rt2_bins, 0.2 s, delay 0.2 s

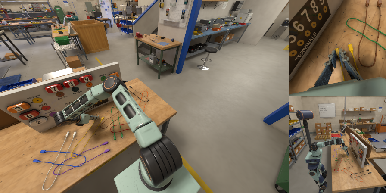R 595 166 26, 37 -45 -81, -75 -66 2, 13. Base. Head -35 44. Camera -13 88 713, 59 -41 -70, -57 -82 0

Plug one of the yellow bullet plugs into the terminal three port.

0 133 146 146 128 128 162 255 128 128 128 128 128
